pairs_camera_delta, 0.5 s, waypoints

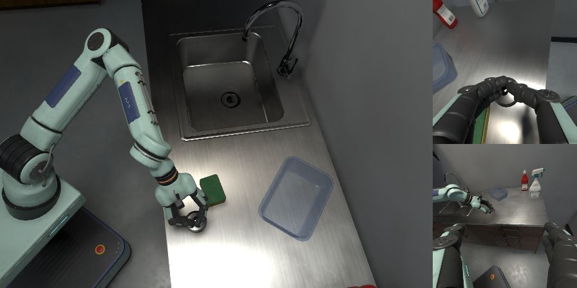R -374 380 565, 71 -9 70, 29 94 -17, 152, tips 0 -92 177, 15 90 178, -15 90 178. L -64 225 967, 35 75 55, -87 48 -10, 3, tips 0 14 175, 15 -2 175, -15 -20 178. Camera 1973, 6 -45 -89

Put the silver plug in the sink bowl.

R: position x=+0 y=+0 z=+0 rotation rx=+0.0 ry=+0.0 rz=+0.1 | L: position x=+27 y=-170 z=+86 rotation rx=+1.8 ry=-11.3 rz=-24.0 grip=-3 thumb thumb_x=+0 thumb_y=-7 thumb_z=-3 index index_x=+0 index_y=+0 index_z=+0 middle middle_x=+0 middle_y=+10 middle_z=-4
